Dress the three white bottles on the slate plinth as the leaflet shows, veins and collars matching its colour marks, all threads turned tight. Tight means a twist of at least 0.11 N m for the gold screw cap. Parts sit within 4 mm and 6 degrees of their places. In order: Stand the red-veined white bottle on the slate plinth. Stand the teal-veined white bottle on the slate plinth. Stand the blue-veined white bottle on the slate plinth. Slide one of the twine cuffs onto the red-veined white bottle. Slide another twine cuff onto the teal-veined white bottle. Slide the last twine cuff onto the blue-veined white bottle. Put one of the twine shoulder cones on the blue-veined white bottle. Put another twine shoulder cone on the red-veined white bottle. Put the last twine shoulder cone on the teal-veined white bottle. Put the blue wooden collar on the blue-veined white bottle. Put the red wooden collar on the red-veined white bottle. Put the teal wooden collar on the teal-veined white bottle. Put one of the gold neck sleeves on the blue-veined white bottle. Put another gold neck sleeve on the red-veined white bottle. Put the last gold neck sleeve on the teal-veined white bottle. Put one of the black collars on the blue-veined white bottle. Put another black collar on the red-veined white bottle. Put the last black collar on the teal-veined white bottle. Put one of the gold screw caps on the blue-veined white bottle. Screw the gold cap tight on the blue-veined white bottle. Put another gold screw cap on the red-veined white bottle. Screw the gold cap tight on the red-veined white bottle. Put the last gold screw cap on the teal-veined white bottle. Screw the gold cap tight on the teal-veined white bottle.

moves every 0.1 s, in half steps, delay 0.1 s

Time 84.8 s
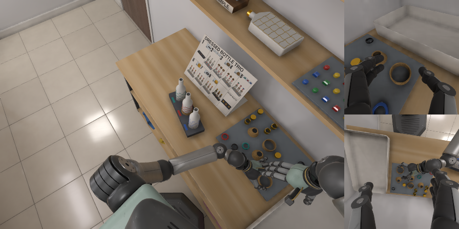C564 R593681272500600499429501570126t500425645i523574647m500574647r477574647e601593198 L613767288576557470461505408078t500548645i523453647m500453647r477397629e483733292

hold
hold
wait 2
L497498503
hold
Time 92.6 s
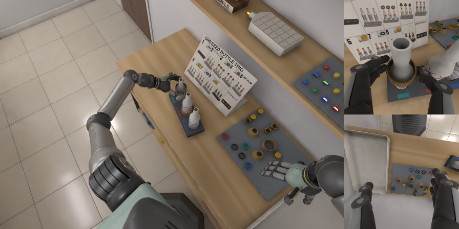C564 R593681272500600499429501570126t500425645i523574647m500574647r477574647e602593198 L507752415580557518518506402062t500540645i523465647m500461647r477404635e418701335

L502566496
L500556497
L500542497t500495499i500502499m500507499r500496497
L502526496t500494499i500503499r500498499
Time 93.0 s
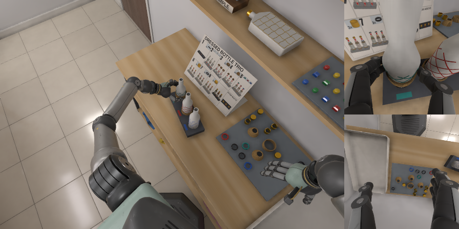C564 R593681272500600499429501570126t500425645i523574647m500574647r477574647e601593198 L507767415580557518518506402064t500541645i523465647m500460647r477404635e423705335

Lt500493499m500508499r500501500
L500500497t500494499i500502500m500507499r500503502
Lr500504503
Lt500496499i500501500m500506499r500506504
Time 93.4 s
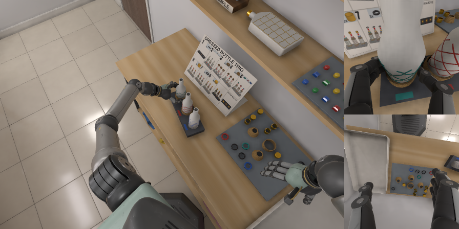C564 R593681272500600499429501570126t500425645i523574647m500574647r477574647e601593198 L507771415580557518518506402063t500541645i523466646m500459647r477405635e425706335

L500498497t500496500r500504503
Li500500501r500502501
L502496496t500496500m500506500r500499499
L502496493i500501500
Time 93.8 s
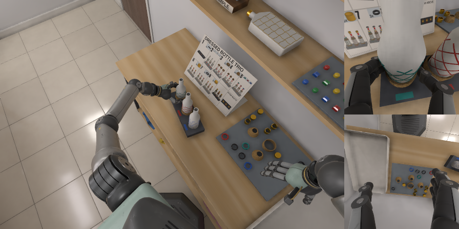C564 R593681272500600499429501570126t500425645i523574647m500574647r477574647e601593198 L507771415580557518518506402064t500541645i523465646m500459647r477409638e425706335

hold
hold
hold
L497508497m500507500r500501501
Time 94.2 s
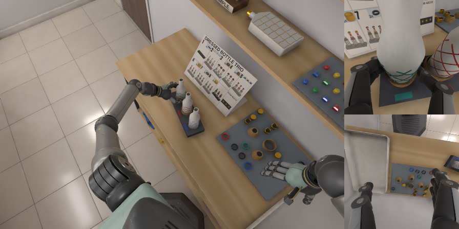C564 R593681272500600499429501570126t500425645i523574647m500574647r477574647e601593198 L507771415580557518518506402064t500541645i523465647m500459647r477408637e424706334

L494516500t500497500m500505500
L496514498t500499500i500501500m500502500r500501500
L499508499500500497500t500501500i500499500m500499500r500500499
Lr500499499
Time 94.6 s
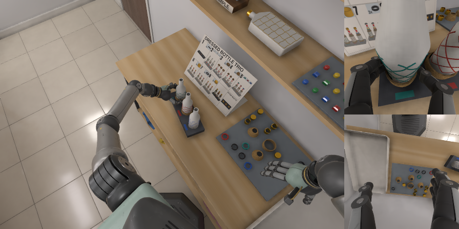C564 R593681272500600499429501570126t500425645i523574647m500574647r477574647e601593198 L506774415580557518518506402065t500541645i523465647m500459647r477409638e426706335

L500500497500500500500t500501500i500498500m500499500
Lt500501500i500498500m500499500
Lt500503500i500496500m500497500
Lt500507500i500491500m500493500r500497498
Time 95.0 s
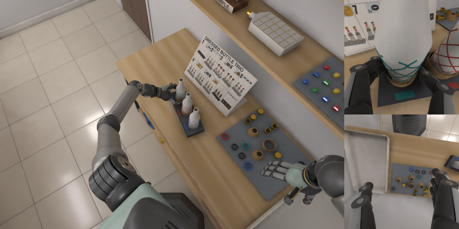C564 R593681272500600499429501570126t500425645i523574647m500574647r477574647e601593198 L506774415580557518518506402067t500543645i523464647m500457647r477408637e426706335

Lt500508500i500488500m500492500r500494496
L499496496t500506500m500495500r500493495
Lm500499500r500493495
Lr500495496
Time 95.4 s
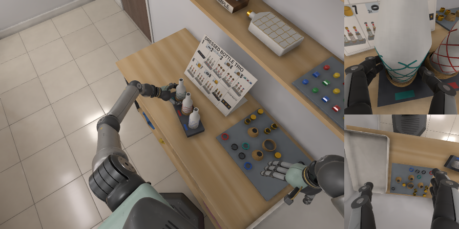C564 R593681272500600499429501570126t500425645i523574647m500574647r477574647e601593198 L506774415580557518518506402081t500549645i523453647m500451647r477402633e426706335

R497502500
R495506507501500501500
R494512514505498503500 Lr500499499
R489520521507498505500
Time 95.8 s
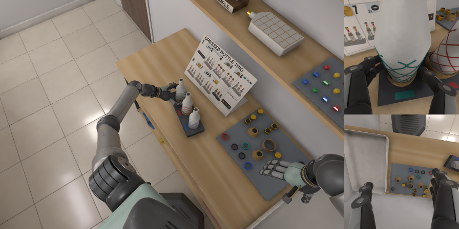C564 R592682274500600500429500570126t500425645i523574647m500574647r477574647e602593199 L506774415580557518518506402081t500550645i523452647m500451647r477399630e426706335

R486526526508498506500
R481530536509496508500
R475534544512498508500
R468538548515498511500
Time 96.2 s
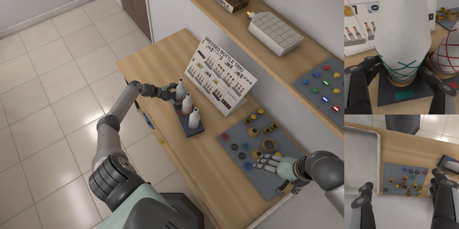C564 R588688281494600506427492568126t500425645i523574647m500574647r477574647e605597202 L506774415580557518518506402081t500550645i523452647m500451647r477398630e426706335

R462540553518500514500
R456544558517502517500
R450544564520502520500
R444544566523504523500
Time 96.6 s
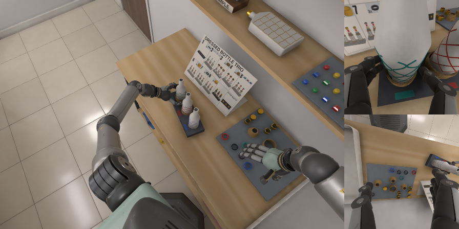C564 R579698294484597517429476567126t500425645i523574647m500574647r477574647e610606209 L506774415580557518518506402081t500550645i523452647m500451647r477398630e426706335

R438538569523508525500
R434534567524512527500e528580529
R429532571525516531500
R432524568523518535500
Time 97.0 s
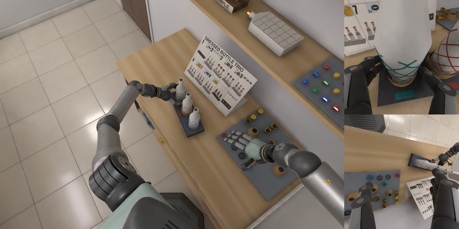C564 R564706310467588534441453565126t500425645i523574647m500574647r477574647e615621216 L506774415580557518518506402081t500550645i523452647m500451647r477398630e426707335

R434518567523522538500
R438512566523528541500
R444506566523532544500
R455500564520534544500e507608510
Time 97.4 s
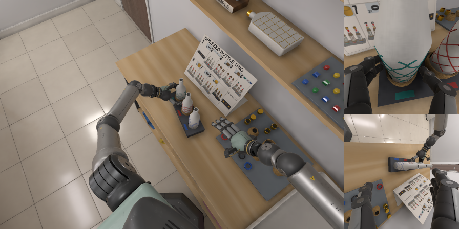C564 R549709327452569554471429564126t500425645i523574647m500574647r477574647e619639221 L506774415580557518518506402081t500550645i523452647m500451647r477398630e426707335

R468498558517536546500
R479498554514540549500
R493498549513544550500
R506502543510546550500e487606488
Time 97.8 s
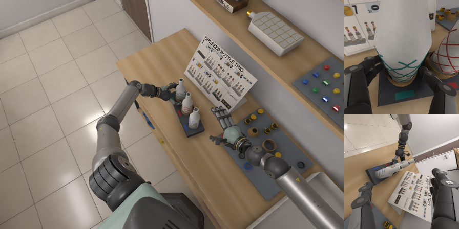C564 R543709340451545574515420558126t500425645i523574647m500574647r477574647e619661222 L506774415580557518518506402081t500550645i523452647m500451647r477398630e426707335

R521508535507546550500e481606485
R532514527504546550500e476600482
R540520518503546548500
R548530508500548548500
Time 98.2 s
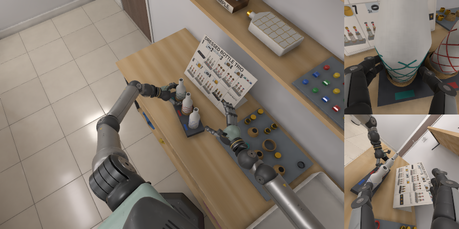C564 R548710349466527590561433543126t500425645i523574647m500574647r477574647e616682219 L506774415580557518518506402081t500550645i523452647m500451647r477398630e426707335

R552538502497546545500
R554544495496544541500e467572475
R552546489496542538500e465568475
R551552482495540537500e466560474
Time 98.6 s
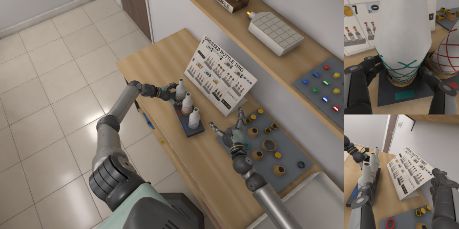C564 R561719350490522597590460518126t500425645i523574647m500574647r477574647e610698214 L506774415580557518518506402081t500550645i523452647m500451647r477398630e426707335

R548552476495538534500e467552475
R543552473494534529500e469546477
R537548472494532527500
R531546472494528524500
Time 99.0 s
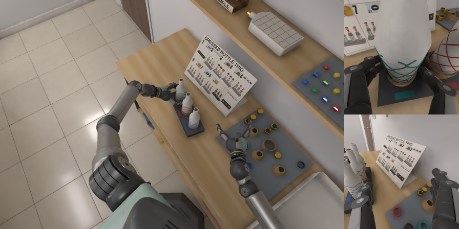C564 R571731346510527596599484494126t500425645i523574647m500574647r477574647e603710207 L506774415580557518518506402081t500550645i523452647m500451647r477398630e426707335

R526540472496524520500
R521532476496518514500
R515526481497514511500
R511516485497510508500
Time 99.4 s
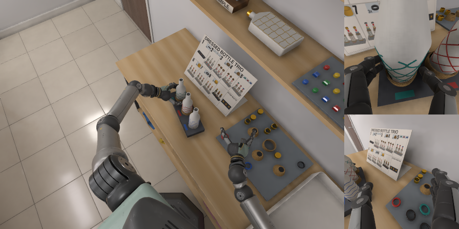C564 R577740341521533592598497478126t500425645i523574647m500574647r477574647e598716203 L506774415580557518518506402081t500550645i523452647m500451647r477398630e426707335

R505508490498506504500
hold
hold
hold
hold
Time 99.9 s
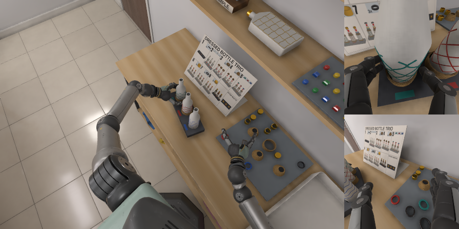C564 R579742340524534591597500475126t500425645i523574647m500574647r477574647e597717202 L506774415580557518518506402081t500550645i523452647m500451647r477398630e426707335

R499498496
R497496494
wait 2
L497496497
L481494493
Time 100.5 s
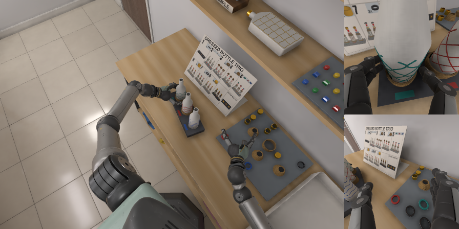C564 R578741339524534591597500475126t500425645i523574647m500574647r477574647e597717202 L506774415580557518518506402081t500550645i523452647m500451647r477398630e426707335

R500498497 L459490491
L440486487
L431484486
L435486491
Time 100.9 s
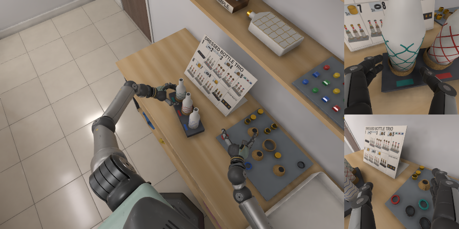C564 R578741339524534591597500475126t500425645i523574647m500574647r477574647e597717202 L498773414580557518518506402081t500550645i523452647m500451647r477398630e420706333

L446490500
L458494519
L464498535
L468496536
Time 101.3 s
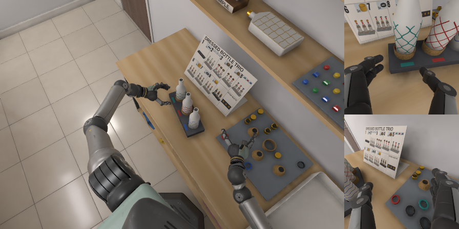C564 R578741339524534591597500475126t500425645i523574647m500574647r477574647e597717202 L486771414580557518518506402081t500550645i523452647m500451647r477398630e415702333

L477498523
L488496511
hold
L499496496
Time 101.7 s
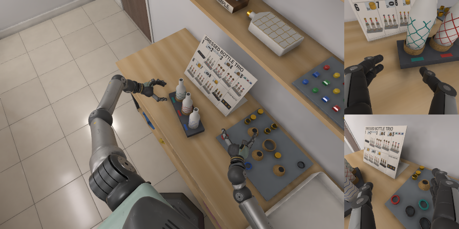C564 R578741339524534591597500475126t500425645i523574647m500574647r477574647e597717202 L481771421581557518517506402081t500550645i523452647m500451647r477398630e420697339

hold
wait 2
R500498497 Lt500501501i500499501m500499500r500500499
Lt500508502i500492502m500493501r500506505
Lt500516502i500486502m500485501r500515511
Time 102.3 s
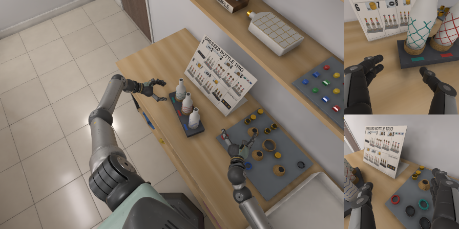C564 R578741339524534591597500475126t500425645i523574647m500574647r477574647e597717202 L481771421580557518517506402082t500550645i523451647m500451647r477399631e420697339

Lt500520500i500484500m500483500r500521512
Lt500517499i500483499m500482499r500516509
Li500488498
Lt500507499i500492499m500493499r500506502
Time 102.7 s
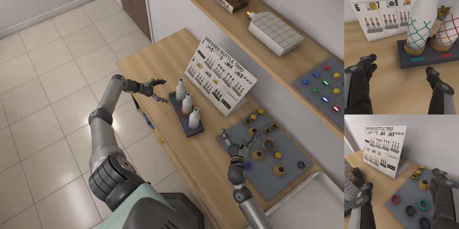C564 R578741339524534591597500475126t500425645i523574647m500574647r477574647e597717202 L481771421580557518517506402117t500568647i523434648m500433648r477420645e420697339

Lt500504499i500497499
hold
R500494497 L502492496
R500484497e499486501 L502482496e499482501
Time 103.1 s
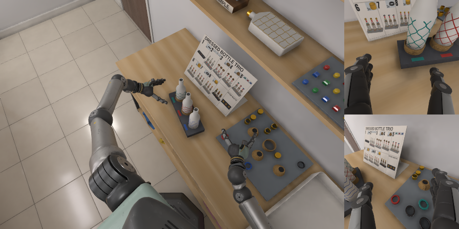C564 R578741339524534591597500475126t500425645i523574647m500574647r477574647e597717202 L481771421580557518517506402126t500575645i523426647m500427647r477425646e420697339

R500468497e497470503 L499468496e501464501
R500454497e499460501 L497452494e501458501
R499448496e500458503 L500446494e499458499
R500450497e500458503 L500448494e500458500
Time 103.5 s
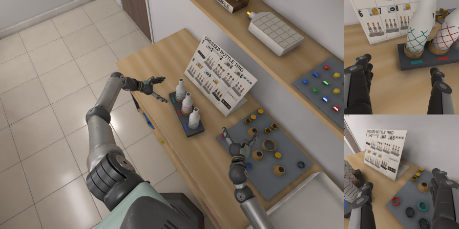C564 R578735339524534591597500475126t500425645i523574647m500574647r477574647e597712202 L481765421580557518518506402126t500575645i523426647m500427647r477425647e419691339

R500456497e500460503 L502454496e501458501
R500460497e500460503 L502458496e504460502
R500462497e500460503 L500460494e505462503
R500458497e500460503 L499456496e505460503
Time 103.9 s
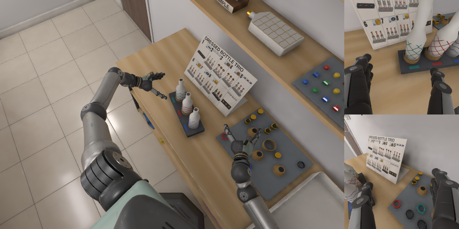C564 R578725339524534591597500475126t500425645i523574647m500574647r477574647e597703202 L481755421580557518517506402126t500576645i523426647m500427647r477425647e418682339

R500460497e499462501 L500460494e505462503
R500464497e497462503 L502464496e510460505
R500480497e497468503 L500478494e514468506
hold
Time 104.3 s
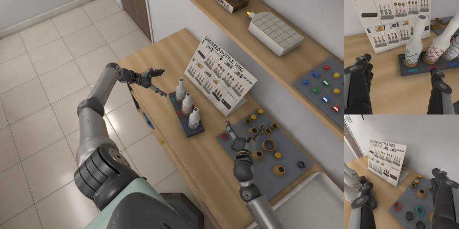C564 R578717339524534591597500475126t500425645i523574647m500574647r477574647e597694202 L481747421580557518517506402126t500576645i523426647m500427647r477425647e419674339

hold
hold
L500494497
hold
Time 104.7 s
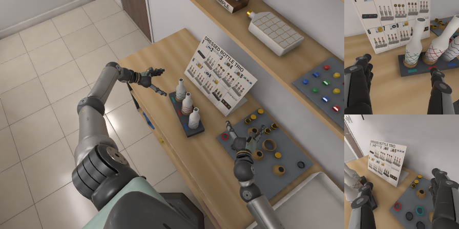C564 R578717339524534591597500475126t500425645i523574647m500574647r477574647e597692202 L481746421580557518517506402126t500576645i523426647m500427647r477425647e420672339

B501502504
B502508516
B505516532
B507524547
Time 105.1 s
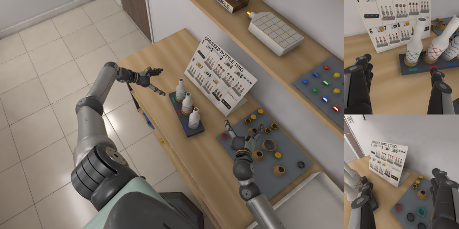C564 R576716342522534591597500477126t500425645i523574647m500574647r477574647e597692206 L476746421580557520519506402126t500576645i523426647m500427647r477425647e416672339

B508530558
B508533564
B508531562
B507527554
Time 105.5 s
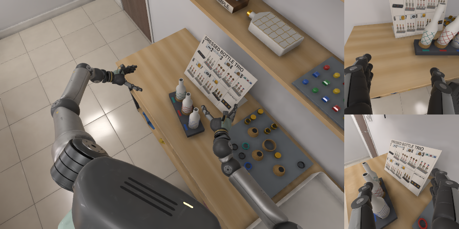C564 R547717367507534594600500493126t500425645i523574647m500574647r477574647e591692235 L436746429576557532535506407126t500576645i523426647m500427647r477426647e391672337

B505520541
B503511524
B502505512
B505506516
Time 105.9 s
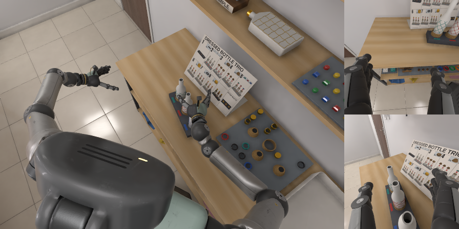C564 R522716381495534594600499505126t500425645i523574647m500574647r477574647e583692255 L404747429571557541547506412126t500576645i523426646m500427647r477426647e372672331

B510513532
B514521548
R485500508 B517526558
B519528564
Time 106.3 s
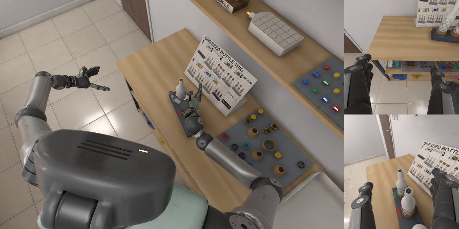C564 R509716390486534593599500514126t500425645i523574647m500574647r477574647e578692271 L387745427567557548554507416126t500576645i523426647m500427647r477426647e361672329

B518527561
B515523552
B511517540
B506509524
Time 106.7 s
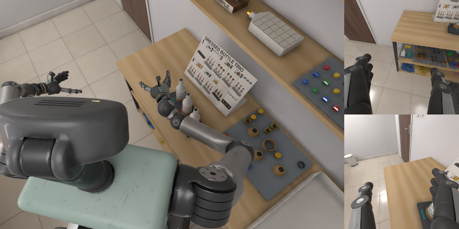C564 R470716407470535589595499532126t500425645i523574647m500574647r477574647e562692302 L344747421557557559569506428126t500576645i523426646m500427647r477426647e339672318

hold
hold
hold
hold
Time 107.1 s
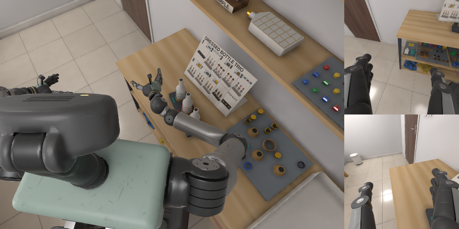C564 R463716408466534588593500536126t500425645i523574647m500574647r477574647e559692308 L336746417555557562572506431126t500576645i523426646m500427647r477426647e334672315

hold
hold
hold
hold
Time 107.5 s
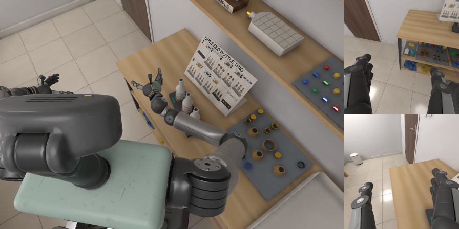C564 R463716409466534588593500536126t500425645i523574647m500574647r477574647e558692308 L336746418555557562572506431126t500576645i523426646m500427647r477426647e334672316

hold
hold
Rr500502499
Rr500508496
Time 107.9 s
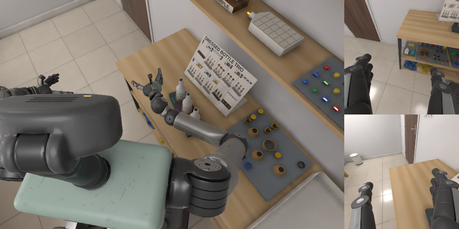C564 R463716408466534588593500536126t500425645i523574647m500574647r477574647e558692308 L336746417555557562572506431126t500576645i523426646m500427647r477426647e334672315

Rr500514493
Rr500523487
Rr500518489
Rr500513491
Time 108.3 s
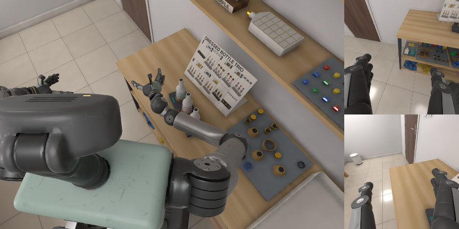C564 R463716408466534588593500536126t500425645i523574647m500574647r477592638e558692308 L336746418555557562572506431126t500576645i523426646m500427647r477426647e334672315

Rr500508493
hold
hold
R525502486499512501500t500503500i500497500m500497500
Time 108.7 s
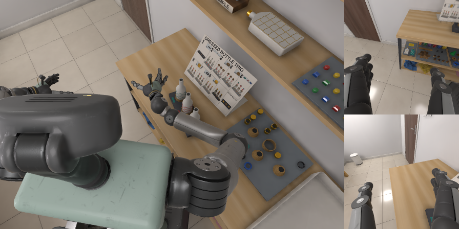C564 R463716408466534588593500536126t500424645i523574647m500574647r477602630e558692308 L336746417555557562572506431126t500576645i523426646m500427647r477426647e334672315

R551504473496524501500t500507500i500494500m500494500
R576500462493534501500t500510500i500491500m500491500e508510476
R596494454493542501500t500511500i500490500m500490500e507508481
R606494451493542501500t500510500i500489500m500489500e508508479
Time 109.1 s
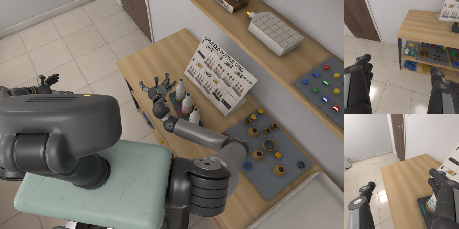C564 R476716403484538591599502517116t500432645i523566647m500566647r477603629e560694304 L336746417555557562572506431126t500576645i523426646m500427647r477426647e334672315

R609496451493538501500t500508500i500489500m500489500e508506479
R612498448493536501500t500506500i500489500m500489500e511506474
R608500449496532501500t500505500i500489500m500489500e503520452
R609504448496530501500t500506499i500496499m500496499e493538420
